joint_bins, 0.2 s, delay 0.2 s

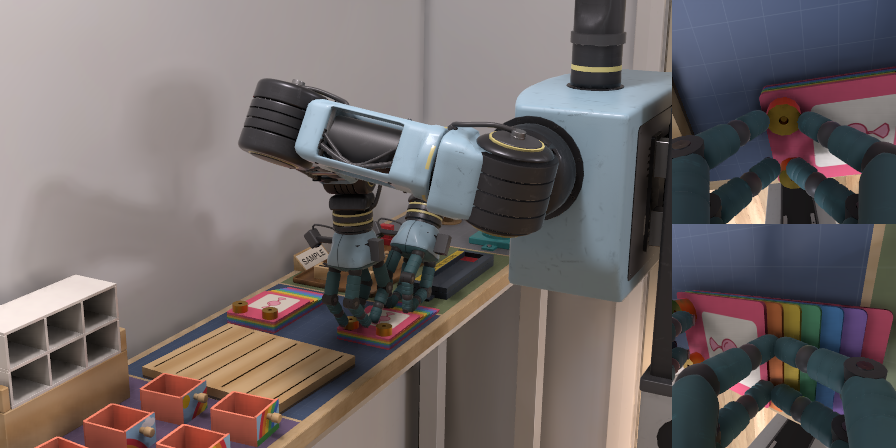R joints 65 67 -88 121 -87 51 -45, 379 -130 842, 0 54 -84, 1 -84 -54, 0, tips 19 -10 131, 19 1 127, -19 -2 126, -19 -15 130. L joints 101 9 -116 96 -75 66 -19, 390 -18 860, -8 1 -100, -15 -99 1, 18, tips 18 17 130, 19 -18 131, -19 -10 128, -19 10 128. Torso joints 672. Base. Camera -336 1298 1455, 48 -83 -29, -87 -50 -1

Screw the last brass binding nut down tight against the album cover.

128 128 128 128 128 128 128 0 128 128 128 128 128 128 128 128 128 128 128 128 126 129 130 129 121 133 73 6 128 128 128 128 128 128 128 128 128 128 128 128 128 128 128 128
